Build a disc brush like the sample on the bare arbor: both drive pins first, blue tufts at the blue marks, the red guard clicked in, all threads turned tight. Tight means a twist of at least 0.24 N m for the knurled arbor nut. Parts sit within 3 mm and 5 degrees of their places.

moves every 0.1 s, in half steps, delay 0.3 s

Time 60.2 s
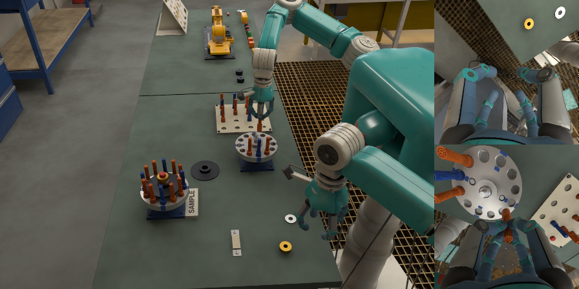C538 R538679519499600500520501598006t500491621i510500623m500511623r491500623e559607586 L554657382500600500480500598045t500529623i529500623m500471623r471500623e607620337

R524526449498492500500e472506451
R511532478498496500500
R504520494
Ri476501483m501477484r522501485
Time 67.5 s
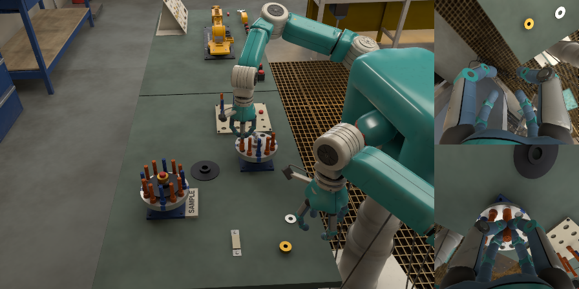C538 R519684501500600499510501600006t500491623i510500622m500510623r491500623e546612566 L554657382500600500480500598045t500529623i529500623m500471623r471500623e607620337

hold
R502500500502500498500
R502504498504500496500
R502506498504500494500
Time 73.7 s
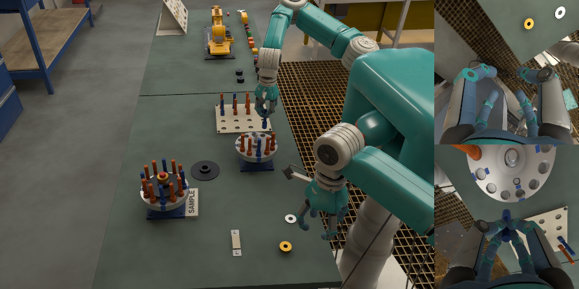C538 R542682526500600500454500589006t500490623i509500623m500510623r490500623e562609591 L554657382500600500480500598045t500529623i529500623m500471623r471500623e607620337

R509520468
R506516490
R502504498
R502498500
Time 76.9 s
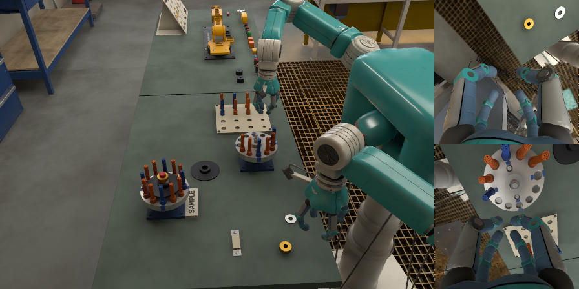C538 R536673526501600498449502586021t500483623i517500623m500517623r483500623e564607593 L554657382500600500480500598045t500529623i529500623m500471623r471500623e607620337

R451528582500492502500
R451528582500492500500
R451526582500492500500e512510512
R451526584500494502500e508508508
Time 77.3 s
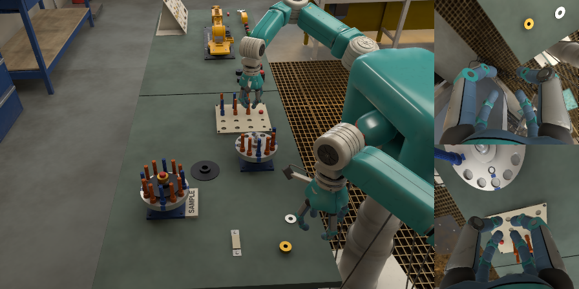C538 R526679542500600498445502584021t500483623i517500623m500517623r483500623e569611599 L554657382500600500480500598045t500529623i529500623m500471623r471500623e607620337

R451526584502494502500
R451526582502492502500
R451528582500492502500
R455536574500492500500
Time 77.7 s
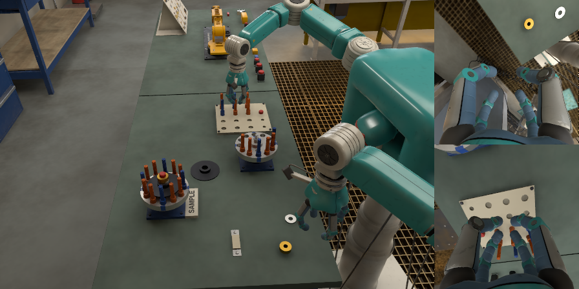C538 R513686563500600499440501580021t500483623i517500623m500517623r483500623e572614602 L554657382500600500480500598045t500529623i529500623m500471623r471500623e607620337

R464548563500494500500
R476552543
R489548520
R500534504
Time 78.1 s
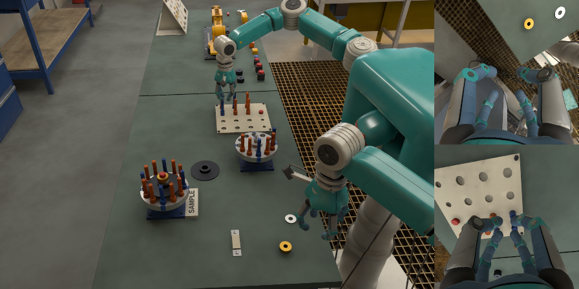C538 R503695579500600498436502577021t500483623i517500623m500517623r483500623e569620601 L554657382500600500480500598045t500529623i529500623m500471623r471500623e607620337

hold
R502500500
hold
hold
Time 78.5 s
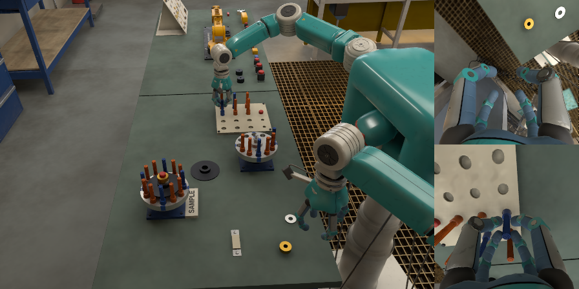C538 R501703582500600498436501577021t500483623i517500623m500517623r483500623e567624601 L554657382500600500480500598045t500529623i529500623m500471623r471500623e607620337

R500498498t500505500i495500500m500495500r504500500
R500500498500498502500
Rt500505500i495500500m500494500r504500500
R502498500500500500500t500505500i494500500m500494500r505500500
R502496500t500505500i495500500m500494500r505500500
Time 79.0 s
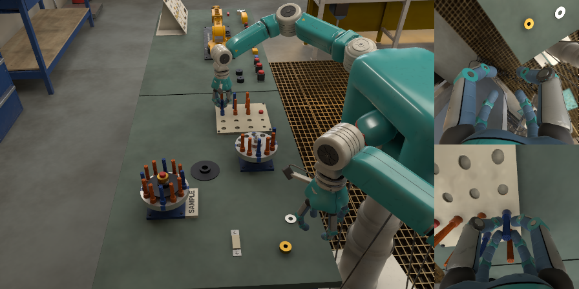C538 R501703581499600498436501576015t500486623i515500623m500514624r485500623e567624601 L554657382500600500480500598045t500529623i529500623m500471623r471500623e607620337

R502494500t500501500i494500500m500499499r505500500
R502480498t500502499i498500499m500496498r502500499
R502462492t500509495i489500493m500487493r511500494
R507450466500496500500t500515491i481500487m500478487r519500488
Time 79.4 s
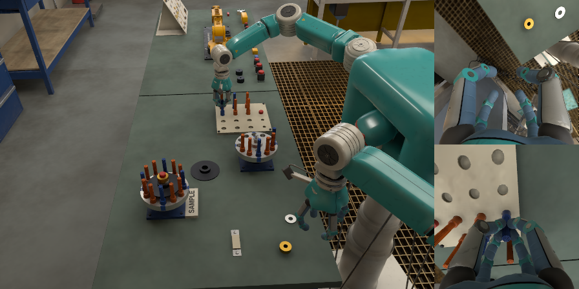C538 R501703581500600499436501576009t500489624i510500624m500511625r488500624e567624601 L554657382500600500480500598045t500529623i529500623m500471623r471500623e607620337

R514448440500494500500t500518488i476500483m500474482r524500483e500472494
R517456421500492500500t500517489m500475483e492474488
R519466411500492500500r523500484
R520474407500490500500r523500485
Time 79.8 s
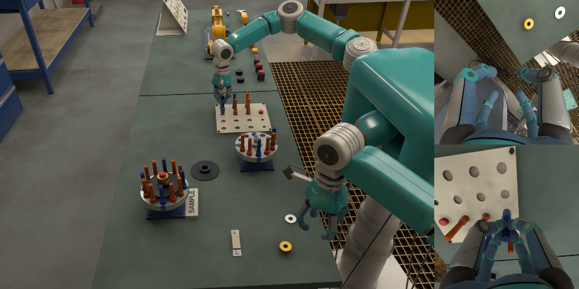C538 R502695576499600498434501575006t500490623i509500623m500510623r489500623e568621601 L554657382500600500480500598045t500529623i529500623m500471623r471500623e607620337

R520476407500490500500
R520476407500490498500
R520476407500492498500
R520476407500492500500e469484461
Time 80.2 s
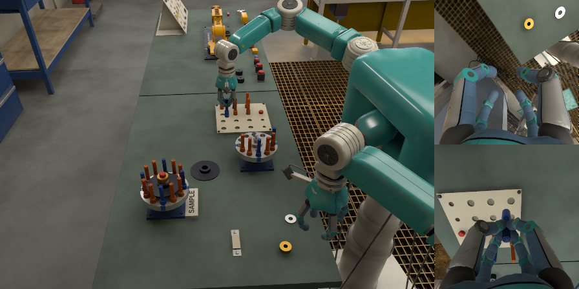C538 R506689556499600499429500570005t500491623i509500623m500510623r490500622e565617598 L554657382500600500480500598045t500529623i529500623m500471623r471500623e607620337

R522476407500490500500
R522476407500490500500
R520478407498490500500
R519486409498492500500
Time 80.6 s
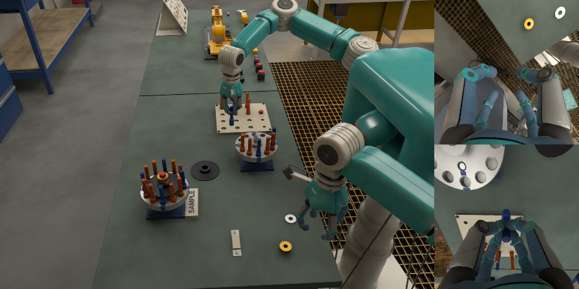C538 R511683533500600499424501565005t500491623i509500623m500510623r490500623e557614588 L554657382500600500480500598045t500529623i529500623m500471623r471500623e607620337

R519496415500492500500
R512510440500494500500
R507522468500496500500
R504516488
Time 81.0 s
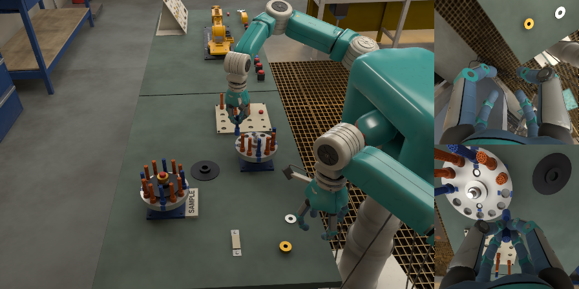C538 R515681513500600499419501559005t500491623i509500623m500510623r490500623e550613576 L554657382500600500480500598045t500529623i529500623m500471623r471500623e607620337

hold
hold
hold
R502498502
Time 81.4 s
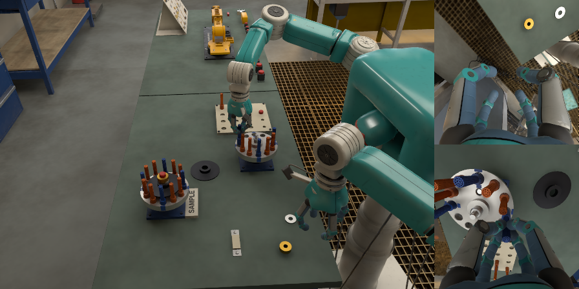C538 R516684508501600499418501558005t500491623i509500623m500510623r490500623e548615572 L554657382500600500480500598045t500529623i529500623m500471623r471500623e607620337

R502502500500500502500
R502506500
R502508500502500502500
R502508500
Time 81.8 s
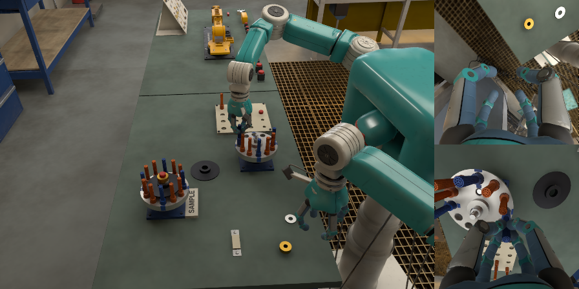C538 R516685508500600499418500558005t500491623i509500623m500510623r490500623e548615573 L554657382500600500480500598045t500529623i529500623m500471623r471500623e607620337

R502508500
R502508500t500513493i483500489m500480488r518500489
R502508500t500504498i494500497m500493497r506500497
R502508502t500499500i501500500m500501500r499500500
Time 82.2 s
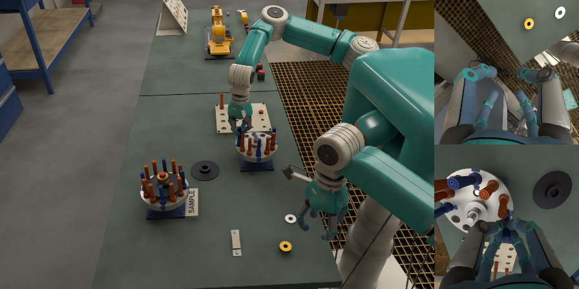C538 R516687508499600500418499558005t500491623i509500623m500510623r490500623e547616572 L554657382500600500480500598045t500529623i529500623m500471623r471500623e607620337

Rt500498500i502500500m500502500r498500500
R502500500t500497500i503500500m500503500r497500500
R502500500t500496500i504500500m500504500r496500500
hold
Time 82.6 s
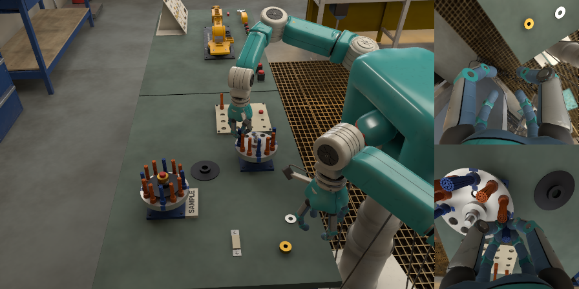C538 R516689508499600500418499558009t500489623i511500623m500512624r488500623e547617572 L554657382500600500480500598045t500529623i529500623m500471623r471500623e607620337

Ri503500500r499500500
R502492500
R502476500m500501499e504484500
R502454502i501500500e508472502
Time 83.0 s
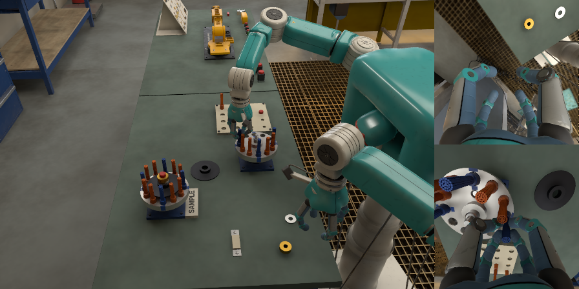C538 R516689508499600500418499558016t500485623i514500623m500515624r484500623e547617572 L554657382500600500480500598045t500529623i529500623m500471623r471500623e607620337

R504428508
R505414520t500498500i502500500m500502500r498500500
R510440552
R517476583
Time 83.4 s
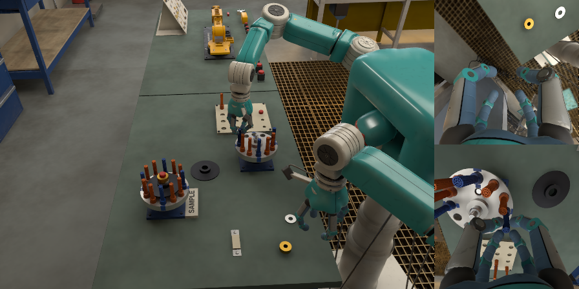C538 R516680509499600500418499558017t500485623i515500623m500516623r485500623e549612573 L554657382500600500480500598045t500529623i529500623m500471623r471500623e607620337

R518506597
R518522599
R520530599498500498500
R518530597e558506560
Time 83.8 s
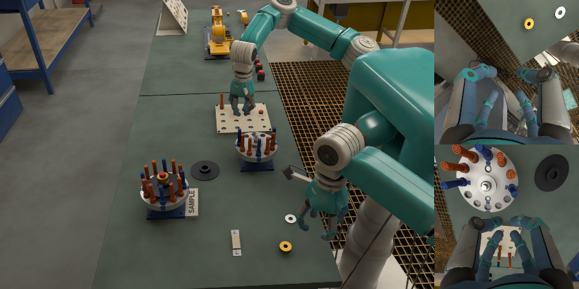C538 R519673522499600500418499558021t500483623i517500623m500517623r483500623e555609582 L554657382500600500480500598045t500529623i529500623m500471623r471500623e607620337

R518530599
R518530597
R520530597
R518530599
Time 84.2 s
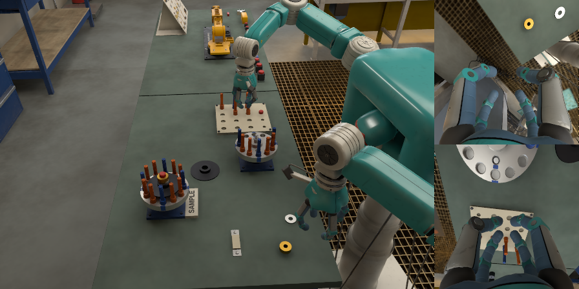C538 R522680544500600499418500558021t500483623i517500623m500517623r483500623e567611597 L554657382500600500480500598045t500529623i529500623m500471623r471500623e607620337

R518530597
R518534595
R517544585
R513554569500502498500
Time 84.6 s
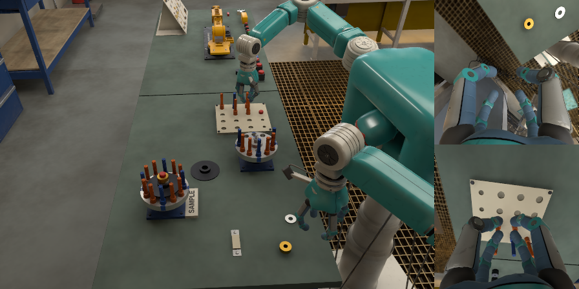C538 R526687566500600499418500558021t500483623i517500623m500517623r483500623e581613607 L554657382500600500480500598045t500529623i529500623m500471623r471500623e607620337

R507554536
R502546512500500500500
R502524500
hold
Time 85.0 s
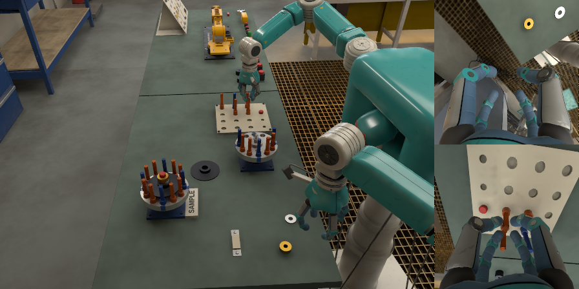C538 R529700583501600498419501559021t500483623i517500623m500517623r483500623e588615612 L554657382500600500480500598045t500529623i529500623m500471623r471500623e607620337

R502498500
hold
hold
hold
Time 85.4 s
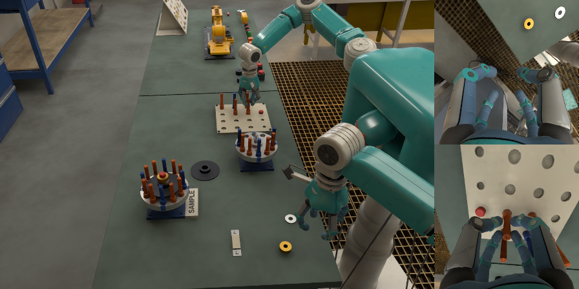C538 R529703583500600498419501558021t500483623i517500623m500517623r483500623e587616612 L554657382500600500480500598045t500529623i529500623m500471623r471500623e607620337

R500500498t500506500i495500500m500495500r505500500
hold
R500500500t500506500i495500500m500495500
Rt500506500i495500500m500495500r505500500
Rt500506500i495500500m500495500r505500500
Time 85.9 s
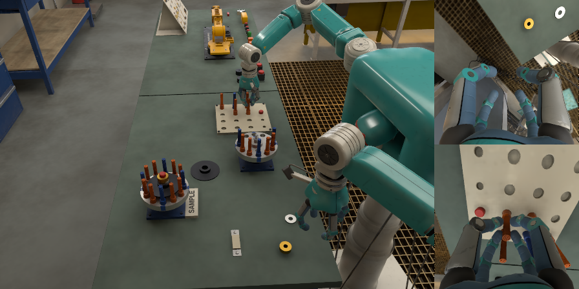C538 R529703582500600499419501558014t500487624i514500623m500515623r486500623e587616611 L554657382500600500480500598045t500529623i529500623m500471623r471500623e607620337

R502494498t500501500i495500500m500499500r505500500
R502480494t500505497i495500497m500494497r505500497
R505466486t500511493i486500491m500484491r514500491
R512458456t500517489i478500485m500476485r522500485
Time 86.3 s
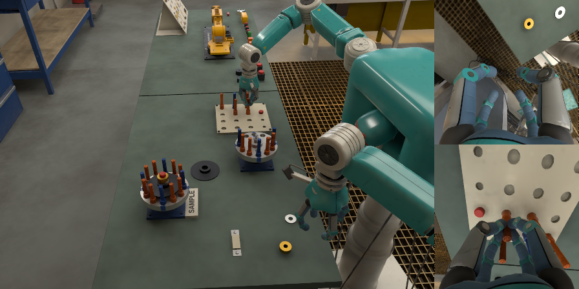C538 R529703582500600499419501558008t500491625i511500624m500512624r488500624e587616611 L554657382500600500480500598045t500529623i529500623m500471623r471500623e607619337

R517458427t500518489i477500484m500475483r524500484
R519462413502500500500r523500484e478488487
R521466409
R522468407
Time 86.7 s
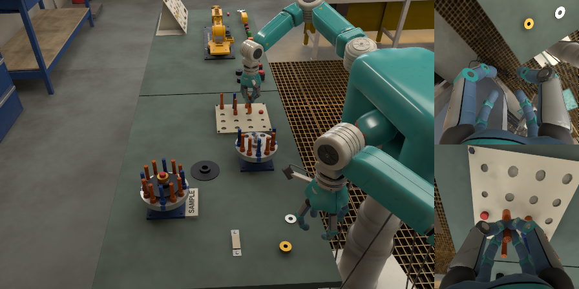C538 R531695573500600499419501558005t500492623i509500623m500511623r490500623e587614611 L554657382500600500480500598045t500529623i529500623m500471623r471500623e607620337

R524470407
R524470407
R522468407
R522468407e444488454
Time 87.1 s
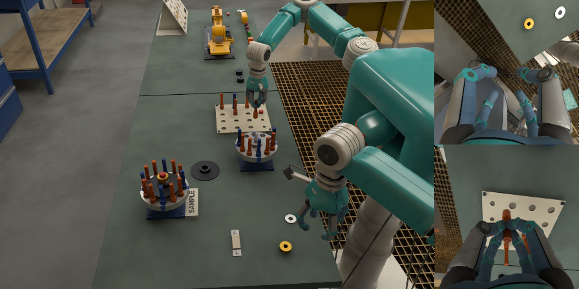C538 R536689553500600500419500558005t500492623i509500623m500511623r490500623e579613607 L554657382500600500480500598045t500529623i529500623m500471623r471500623e607620337

R522470407
R522476407
R521488413
R516506437
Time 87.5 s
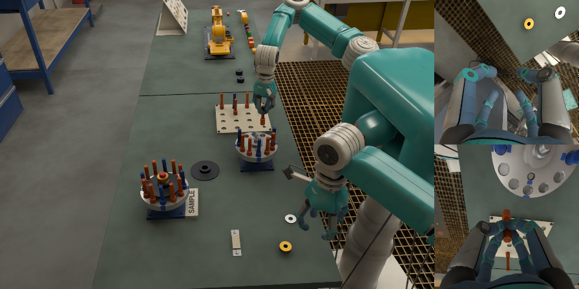C538 R540683534500600500419500558005t500492623i509500623m500511623r490500623e571611600 L554657382500600500480500598045t500529623i529500623m500471623r471500623e607620337

R509520466
R507516486
R504504496498500500500
hold
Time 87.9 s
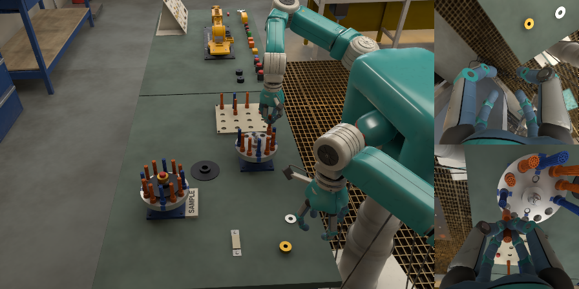C538 R544683518501600500419501558005t500492623i509500623m500511623r490500623e557612587 L554657382500600500480500598045t500529623i529500623m500471623r471500623e607620337

hold
R500498502
R500502500500500502500
R502506500502500504500
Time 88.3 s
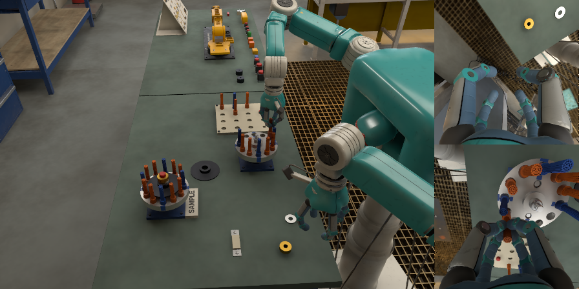C538 R544684517501600499419501558005t500492623i509500623m500511623r490500623e557612587 L554657382500600500480500598045t500529623i529500623m500471623r471500623e607620337

R504508500
R502508500
R502506500e498498496
R502506500t500513492i483501489m500480488r517501489
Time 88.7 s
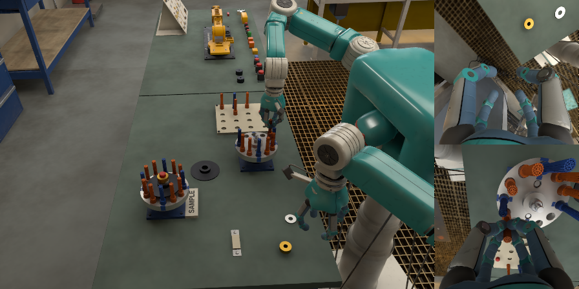C538 R544686517499600500419499558005t500492623i509500623m500511623r490500623e556613586 L554657382500600500480500598045t500529623i529500623m500471623r471500623e607620337

R502506500t500504498i494500497m500493497r506500497
R502508500t500499500i501500500m500501500r499500500
Rt500498500i502500500m500502500r498500500
Rt500497500i503500500m500503500r497500500
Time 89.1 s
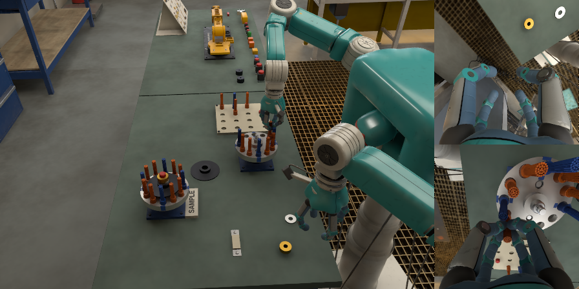C538 R544688517499600500419499558006t500492623i509500623m500511623r490500623e556613586 L554657382500600500480500598045t500529623i529500623m500471623r471500623e607620337

Rt500496499i504500499m500504499r496500499
Rt500495500i504500500r496500500
Rt500496500m500502500r498500500
R500494500
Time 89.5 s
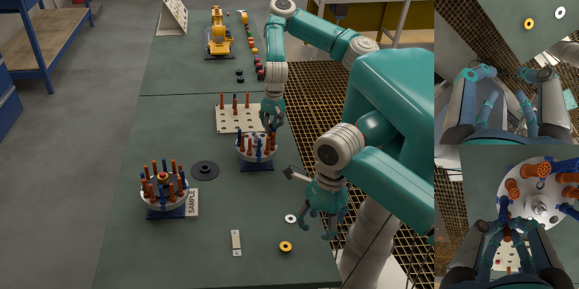C538 R544689517499600500419499558013t500488623i513500623m500514624r486500623e556613586 L554657382500600500480500598045t500529623i529500623m500471623r471500623e607620337

R500478500
R500458502m500499500
R500432506
R495418516t500499500i502500500m500501500r498500500
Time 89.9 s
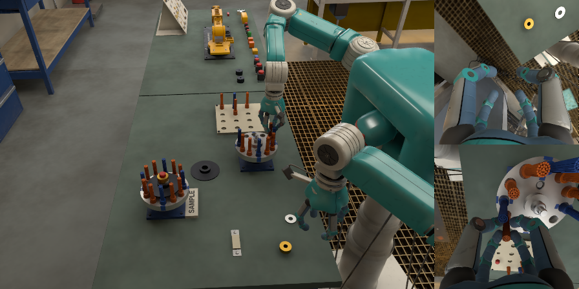C538 R544687517499600500419499558019t500484623i515500623m500517623r484500623e556613586 L554657382500600500480500598045t500529623i529500623m500471623r471500623e607620337

R482438543500502500500
R471472573500504500500t500499500
R465504587500504498500e550506552
R463524589500504498500e544510544
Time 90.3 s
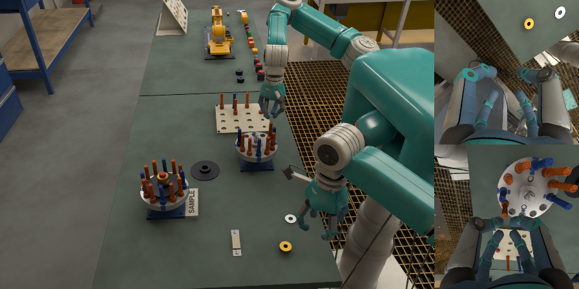C538 R542673522499600500419499559019t500484623i517500623m500517623r483500623e562607591 L554657382500600500480499598045t500529623i529500623m500471623r471500623e607620337

R463530587500504500500
R465532587500504500500
R465532587500504500500
R463532587500504500500
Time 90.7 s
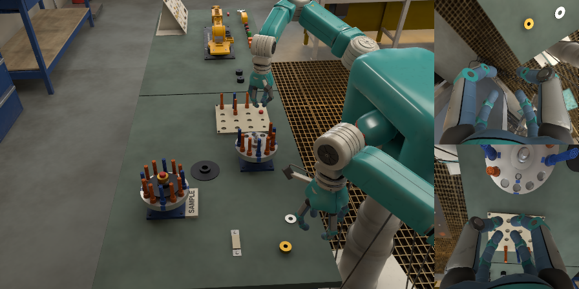C538 R533677541500600499421500561021t500483623i517500623m500517623r483500623e573609601 L554657382500600500480499598045t500529623i529500623m500471623r471500623e607620337

R463532587500504500500
R465532589500504500500
R465532587500504502500
R465534583502504502500
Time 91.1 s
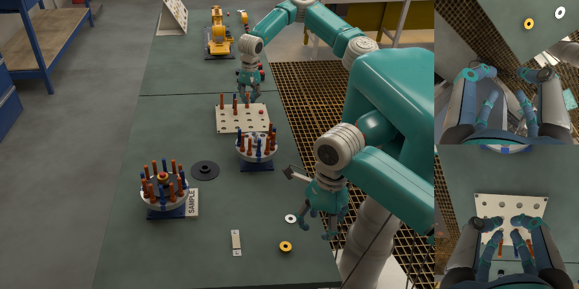C538 R526683558500600499423501564021t500483623i517500623m500517623r483500623e578612605 L554657382500600500480500598045t500529623i529500623m500471623r471500623e607620337

R469546571502504500500
R476556555e486514495
R489552532
R498540508
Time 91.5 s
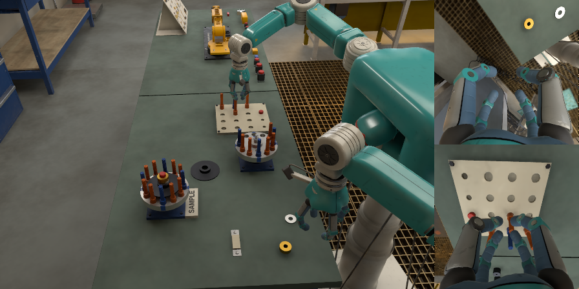C538 R517693578500600499425501566021t500483623i517500623m500517623r483500623e579616608 L554657382500600500480500598045t500529623i529500623m500471623r471500623e607620337

R502524500
hold
hold
hold
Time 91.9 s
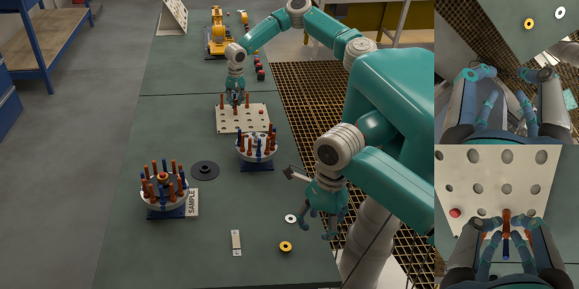C538 R515703582500600499425501566021t500483623i517500623m500517623r483500623e577618607 L554657382500600500480500598045t500529623i529500623m500471623r471500623e607620337

R502498500t500506500i495500500m500494500r504500500
hold
Rt500506499i495500500m500494499r504500500
R502498498t500506499i495500500m500494499r505500500
Rt500505500i495500500m500494500
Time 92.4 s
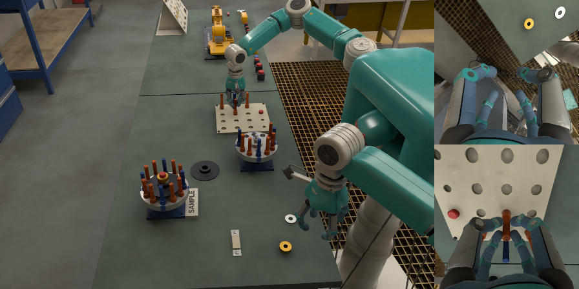C538 R515703582500600499425500566016t500486624i516500623m500515624r484500623e577619607 L554657382500600500480500598045t500529623i529500623m500471623r471500623e607620337

R500496500t500499500i495500500m500499500r505500500
R500480496t500502499i498500499m500497498r501500499
R501466486500502500500t500509495i490500494m500487493r510500495
R504458456t500515491i481500487m500479487r518500488
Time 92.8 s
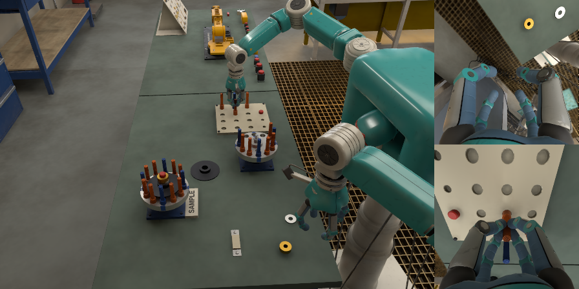C538 R515703582500600499425500566008t500490624i511500624m500512625r488500623e577619607 L554657382500600500480500598045t500529623i529500623m500471623r471500623e607620337

R505458428500504500500t500518488i476500483m500474482r523500484
R505462412500506500500t500517489i477500484m500475483
R506468406i478500485r522500486
R506468406500504500500e465486471
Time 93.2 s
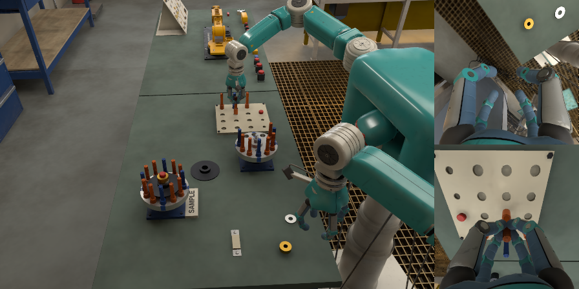C538 R515695573500600499426500568005t500491623i509500623m500510623r490500622e576617606 L554657382500600500480500598045t500529623i529500623m500471623r471500623e607620337

R504468406500506500500
R504468406498506500500
R506470406498504500500
R506470406500504500500
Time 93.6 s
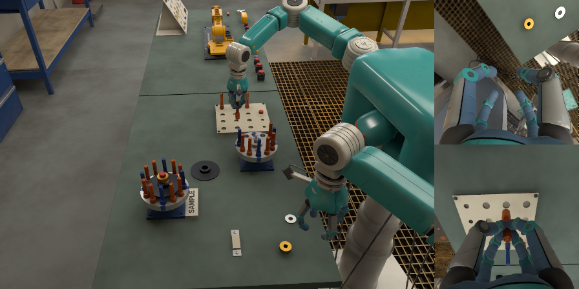C538 R516689554500600499429500570005t500492623i509500623m500510623r490500622e570615601 L554657382500600500480500598045t500529623i529500623m500471623r471500623e607620337

R506470406500506500500
R506476406e458488444
R505486412500504500500
R502506436
